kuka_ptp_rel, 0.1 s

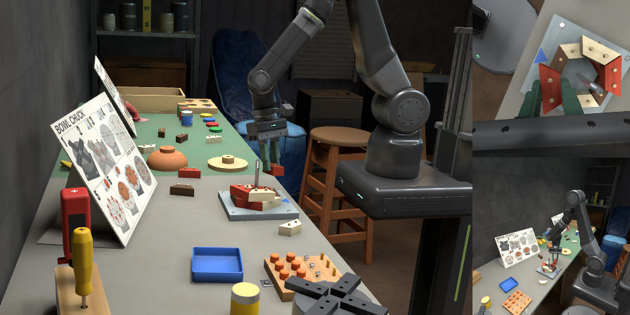R joints 3 35 108 17 46 44, 395 -31 109, -13 22 -97, 87 50 0, 25. Torso joints 475. Base. Camera 790 1278 527, -21 -94 -28, -98 21 5

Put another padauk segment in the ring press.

PTP_REL {A1 -0.18, A2 1.20, A3 0.03, A4 0.44, A5 -1.21, A6 -0.41}
GRIP(0.0)
